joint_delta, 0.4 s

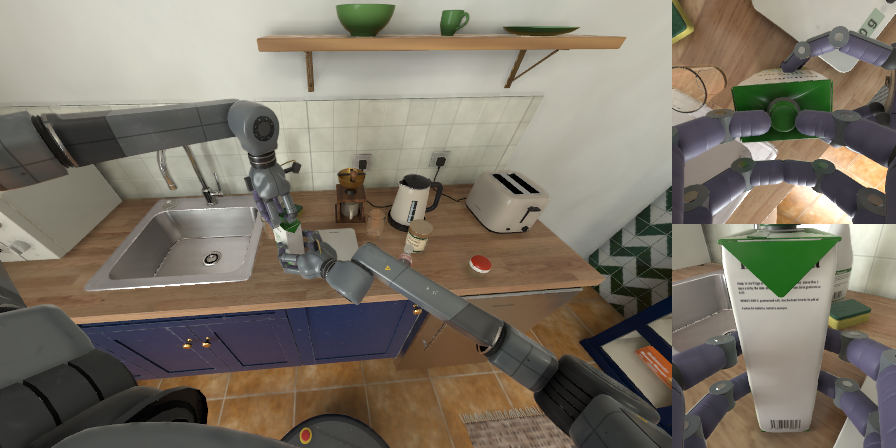R joints 45 22 -72 102 -155 25 -64, 550 295 83, 48 83 -28, 87 -50 0, 50, tips 22 -35 176, 22 35 175, -22 34 176, -22 -35 176. L joints -43 110 43 105 -76 85 -98, 542 326 188, 1 0 -100, -59 -81 -1, 18, tips 23 17 156, 22 -20 157, -22 -6 155, -22 6 155. Torso joints 636. Camera 129 24 610, 71 22 -67, 29 -96 0

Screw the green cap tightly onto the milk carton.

R502499499497501499499485t500511497i500484496m500483496r500517496 L491509497481504497257485t499479486i502531479m500527480r500473479
